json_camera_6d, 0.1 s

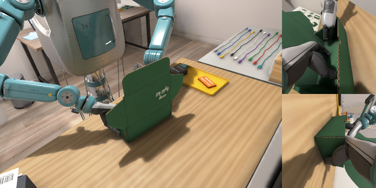R -76 136 693, 46 89 1, 82 -43 38, 7, tips 12 35 124, 20 55 124, 5 60 124. L 17 77 767, 8 80 59, 36 -57 74, 66, tips 14 -6 124, 21 -87 125, 4 -88 125. Base. Camera 537, -8 -80 -60
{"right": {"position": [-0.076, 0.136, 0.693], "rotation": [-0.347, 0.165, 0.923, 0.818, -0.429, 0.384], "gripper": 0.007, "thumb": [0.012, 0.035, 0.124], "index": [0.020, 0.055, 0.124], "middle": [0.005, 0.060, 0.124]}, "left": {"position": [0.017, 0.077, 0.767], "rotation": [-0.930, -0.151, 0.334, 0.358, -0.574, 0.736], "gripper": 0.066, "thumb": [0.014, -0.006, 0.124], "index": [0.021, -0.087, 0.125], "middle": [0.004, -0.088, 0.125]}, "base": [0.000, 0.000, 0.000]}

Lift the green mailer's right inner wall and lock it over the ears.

{"right": {"position": [-0.074, 0.149, 0.698], "rotation": [-0.343, 0.186, 0.921, 0.814, -0.430, 0.390], "gripper": 0.000, "thumb": [0.016, 0.045, 0.121], "index": [0.020, 0.052, 0.123], "middle": [0.005, 0.060, 0.124]}, "left": {"position": [0.019, 0.088, 0.780], "rotation": [-0.928, -0.160, 0.336, 0.364, -0.582, 0.727], "gripper": 0.051, "thumb": [0.013, -0.016, 0.124], "index": [0.021, -0.087, 0.126], "middle": [0.004, -0.082, 0.126]}, "base": [0.000, 0.000, 0.000]}
